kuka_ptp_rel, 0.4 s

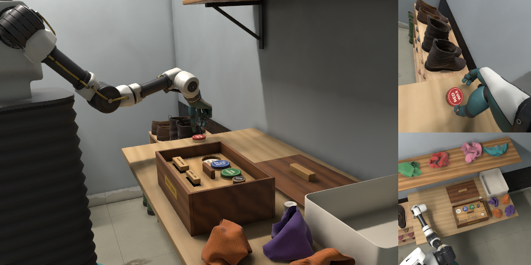R joints 39 -8 64 12 -69 -31, 630 -108 64, 0 0 -100, 84 54 0, 61, tips 15 9 124, 24 85 125, 7 85 125, -10 40 66, -21 39 59. Torso joints 378. Base. Camera -167 -1435 476, 50 82 -27, 85 -53 -6

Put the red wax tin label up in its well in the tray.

PTP_REL {A1 -0.46, A2 0.15, A3 -2.21, A4 0.39, A5 2.57, A6 -0.75}
GRIP(68.4)
SET_thumb({thumb_x 0.1, thumb_y -4.3, thumb_z 0.0})
SET_index({index_x 0.0, index_y 3.2, index_z 0.0})
SET_middle({middle_x 0.0, middle_y 4.4, middle_z -0.1})
